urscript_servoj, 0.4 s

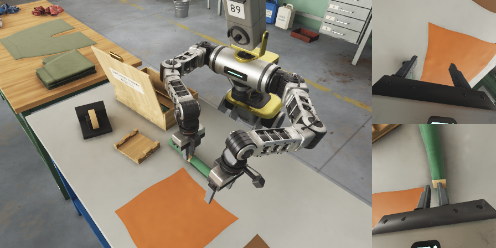R joints 98 -8 -90 52 97 -95 -23, 498 77 42, 0 0 -100, -99 12 0, 17. L joints 95 38 -76 61 -90 97 -74, 581 272 86, 12 -15 -98, 98 -12 13, 80. Torso joints 229. Base. Camera 1009 524 780, -56 -51 -66, -67 74 0
servoj([1.7182, -0.1381, -1.5627, 0.9066, 1.6953, -1.6527, -0.4015]) # right
rq_move(215) # right
servoj([1.6575, 0.6667, -1.3233, 1.0645, -1.5634, 1.7004, -1.2853]) # left
rq_move(70) # left
set_torso([0.229])
set_base([0.000, 0.000, 0.0000])

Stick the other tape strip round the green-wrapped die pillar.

servoj([1.7532, -0.0767, -1.5757, 1.1197, 1.7442, -1.6328, -0.2507]) # right
servoj([1.6822, 0.6682, -1.3642, 1.0603, -1.5343, 1.6876, -1.2870]) # left
set_torso([0.227])
